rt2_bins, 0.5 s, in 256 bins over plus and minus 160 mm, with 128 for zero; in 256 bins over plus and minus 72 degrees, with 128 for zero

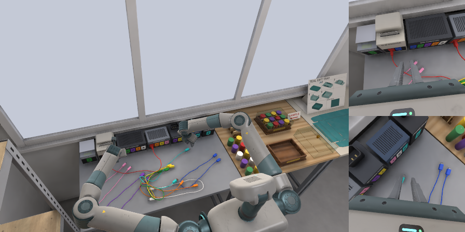R 700 -31 92, 18 -28 -94, -84 -55 1, 30. L 703 479 131, 49 0 -87, 0 -100 0, 22. Base. Camera -187 419 1348, 67 -24 -71, -31 -95 3

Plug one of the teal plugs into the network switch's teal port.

0 134 137 106 128 128 106 196 87 78 141 128 128 128 212 128 128 128
